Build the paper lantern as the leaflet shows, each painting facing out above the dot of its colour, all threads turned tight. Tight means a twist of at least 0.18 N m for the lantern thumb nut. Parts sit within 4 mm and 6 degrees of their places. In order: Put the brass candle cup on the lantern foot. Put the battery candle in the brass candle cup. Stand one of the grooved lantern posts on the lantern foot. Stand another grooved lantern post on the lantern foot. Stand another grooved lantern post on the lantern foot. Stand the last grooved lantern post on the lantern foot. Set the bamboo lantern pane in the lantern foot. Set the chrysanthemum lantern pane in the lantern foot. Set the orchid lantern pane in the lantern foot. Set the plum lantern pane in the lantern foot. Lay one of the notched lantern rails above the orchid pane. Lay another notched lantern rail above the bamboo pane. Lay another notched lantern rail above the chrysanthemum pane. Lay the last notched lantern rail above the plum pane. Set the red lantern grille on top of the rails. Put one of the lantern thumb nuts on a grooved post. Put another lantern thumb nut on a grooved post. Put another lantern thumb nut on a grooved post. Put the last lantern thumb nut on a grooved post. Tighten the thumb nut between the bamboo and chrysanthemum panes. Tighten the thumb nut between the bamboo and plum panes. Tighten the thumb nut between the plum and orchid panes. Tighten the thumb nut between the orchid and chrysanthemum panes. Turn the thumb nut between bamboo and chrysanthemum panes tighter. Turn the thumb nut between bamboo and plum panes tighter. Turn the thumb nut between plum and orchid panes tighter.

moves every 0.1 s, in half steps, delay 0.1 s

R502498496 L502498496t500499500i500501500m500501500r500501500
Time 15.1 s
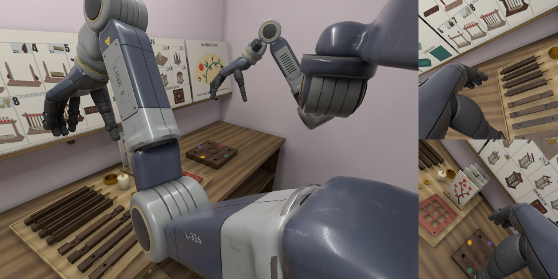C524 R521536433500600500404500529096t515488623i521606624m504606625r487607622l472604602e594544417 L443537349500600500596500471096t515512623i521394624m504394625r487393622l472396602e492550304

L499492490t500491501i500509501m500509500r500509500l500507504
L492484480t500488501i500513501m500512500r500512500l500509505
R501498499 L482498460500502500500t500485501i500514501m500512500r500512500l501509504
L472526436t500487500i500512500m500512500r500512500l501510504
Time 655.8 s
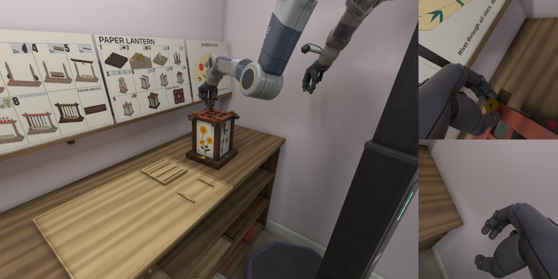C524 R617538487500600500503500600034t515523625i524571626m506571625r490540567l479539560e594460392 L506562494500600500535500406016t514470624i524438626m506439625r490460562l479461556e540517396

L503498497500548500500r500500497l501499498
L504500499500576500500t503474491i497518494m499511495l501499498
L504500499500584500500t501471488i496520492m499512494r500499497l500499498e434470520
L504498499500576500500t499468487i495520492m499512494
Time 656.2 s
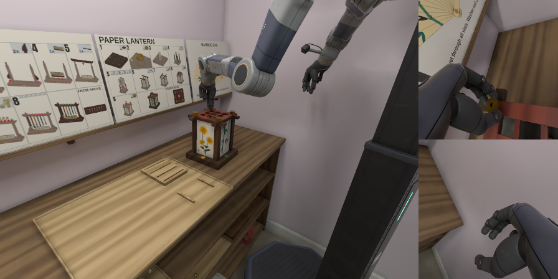C524 R617538487500600500503500600034t515523625i524571626m506571625r490540567l479539560e594460392 L506562494500600500494500400014t520470624i525439627m506442624r491460559l479460553e534515397

L504498499500546500500t496469487l500499498
L506498497500518500500t493470487i494521491m501509496r499499499l500499499
L506496497t491471487i495522491m501508496r499499499
hold
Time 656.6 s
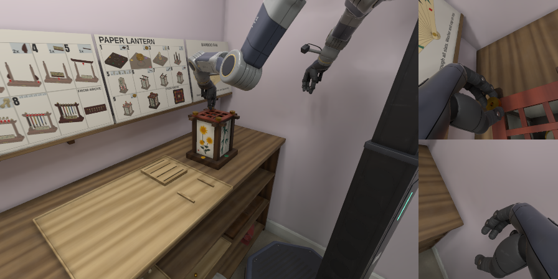C524 R617538487500600500503500600034t515523625i524571626m506571625r490540567l479539560e594461392 L506562494500600500467500406012t524468624i524438627m505444624r490458557l479458551e526511400

Lt489471487r500499499
Lt493479492i498517494m500506497
Lt497494498i500505498m500502499
Lt500501500i500499500m500499500r500501500
Lt500502500i499498500m501497500
Lt499502500i499498500
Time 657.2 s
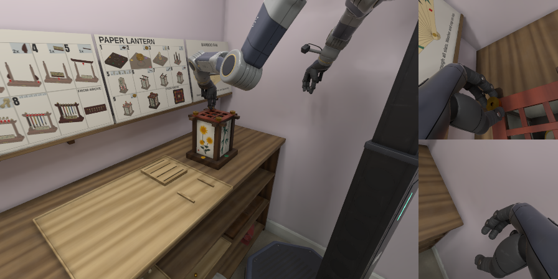C524 R617538487500600500503500600034t515523625i524571626m506571625r490540567l479539560e594460392 L506562494500600500467500406014t525469624i525436627m504444624r490458556l478458551e526511401

hold
hold
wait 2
Lt498506500i499493499m500490501r500500502l500501501
Lt494508501m500485502l501502503
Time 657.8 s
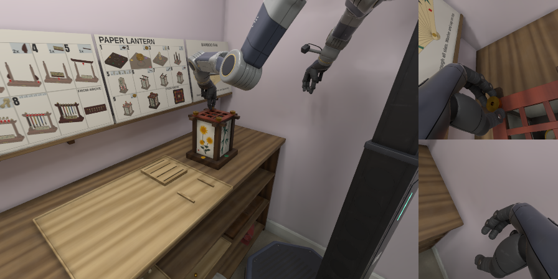C524 R617538487500600500503500600034t515523625i524571626m506571625r490540567l479539560e594461392 L506562494500600500466500406018t525471624i524434627m505442623r490458556l478458551e526511401

Lt493506500i500495499m501484501r500501506l501502505
Lt494502500m501494500r500501504l500500504
Lt496500500m501501500l500501503
Li500501500r500500502l500500502
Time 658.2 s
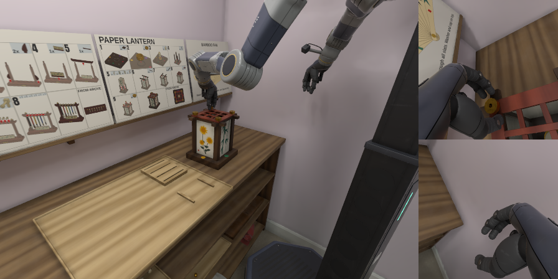C524 R617538487500600500503500600034t515523625i524571626m506571625r490540567l479539560e594460392 L506562494500600500466500406036t518478624i523428626m506425625r490460562l479460556e526511401

hold
Lr500500502l500500502
Lr500500502
L503492500t499496500i500505500m500505500r500500502
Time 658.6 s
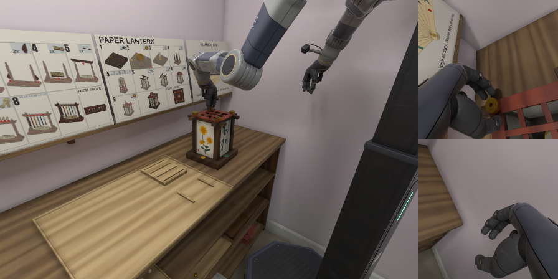C524 R617538487500600500503500600034t515523625i524571626m506571625r490540567l479539560e594460392 L506562494500600500466500406034t516478624i523429626m506429625r490460564l478461558e526511401

L503470497
L503448489500496500500t500496500i500505500m500505500r500500501
L506442459500488500500t500499500i500501500m500501500
L510450425500480500500t501493499i500504499m500503499r500500499
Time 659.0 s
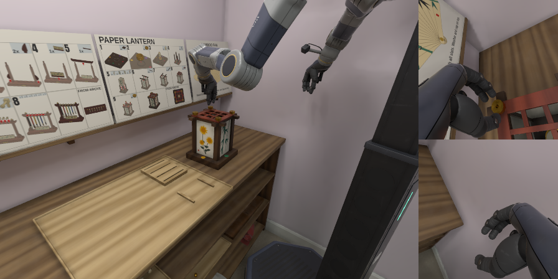C524 R617538487500600500503500600034t515523625i524571626m506571625r490540567l479539560e594460392 L506554492500600500469500405025t515474624i523434626m506434625r490460566l478461559e526511400

L514468403500476500500t500498500i500501500m500501500r500500501
L515484394499472499500t500495499i500503499m500503499r500500499
L515494392499470499500t499501500i500499500m500499500r500500501
L513498393497472500500
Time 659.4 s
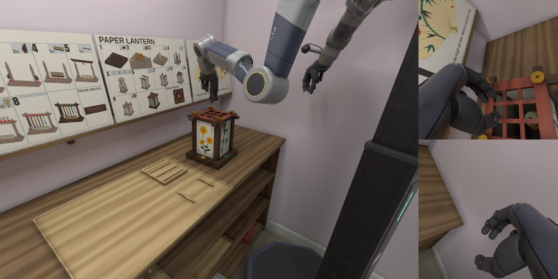C524 R617538486500600500503500600034t515523625i524571626m506571625r490540567l479539560e594460392 L508548471500600501488501401018t515470624i523437625m506436624r490460566l478461559e541518387

L515502394497472500500t500502501
L515508394497472500500m500500501
L513524396497472500500
L513542401497474500500
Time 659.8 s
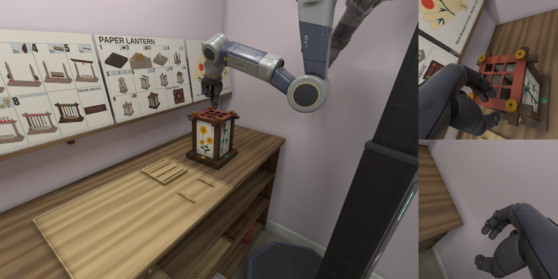C524 R617538487500600500503500600034t515523625i524571626m506571625r490540567l479539560e594460392 L510549449500600501510501400022t515472624i523435625m506435625r490460566l478461559e568520382

L511562411499478501500
L509574421500480500500
L509578427499480499500e554478526
L510580428497480500500e541482527
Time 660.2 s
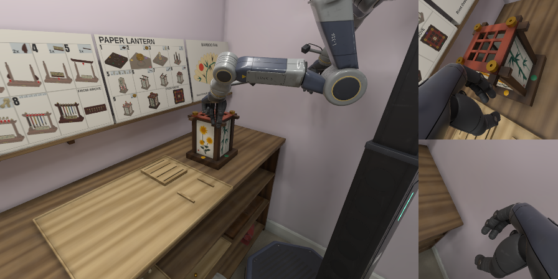C524 R617538487500600500503500600034t515523625i524571626m506571625r490540567l479539560e594460392 L512563430500600501527501404021t515472625i523435625m506435626r490460566l478461559e588516385

L510580428499480501500e529486523
L509580430499482501500e516490518
L509580430500482500500e504496516
L509580430500480500500e497500514
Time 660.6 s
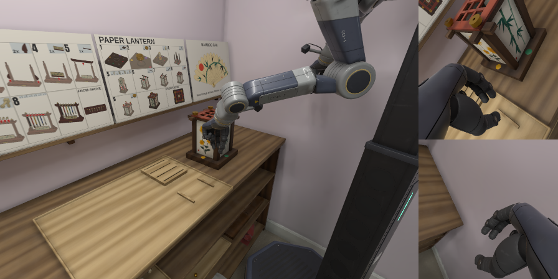C524 R617538487500600500503500600034t515523625i524571626m506571625r490540567l479539560e594460392 L513581415500600500540500408021t515472625i523435625m506435626r490460566l478461559e595512390

L509578430499480501500e490504512
L510578431499482501500e481508509
L508578438500484500500e471512504
L505574446500486500500e466514501
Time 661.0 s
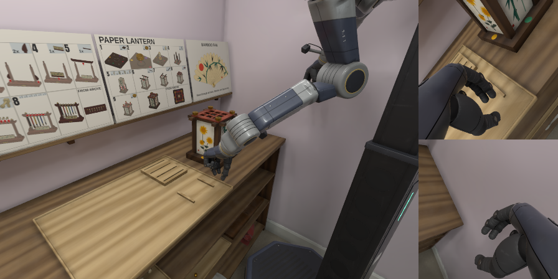C524 R617538487500600500503500600034t515523625i524571626m506571625r490540567l479539560e594461392 L515599399500600501553500415021t515472625i523435625m506435626r490460566l478461559e592513393

L504562466499492501500
L503548486499496501500
L503532497
L503520500
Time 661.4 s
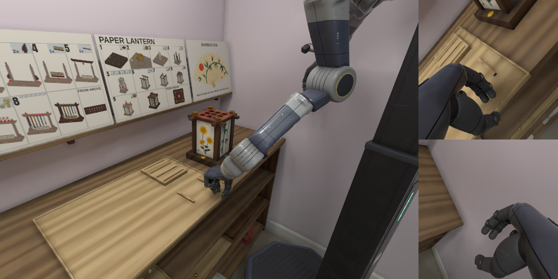C524 R617538487500600500503500600034t515523625i524571626m506571625r490540567l479539560e594461392 L516612393500600500558501418021t515472625i523435625m506435626r490460566l478461559e586516393

L501512501
L500508500
hold
hold
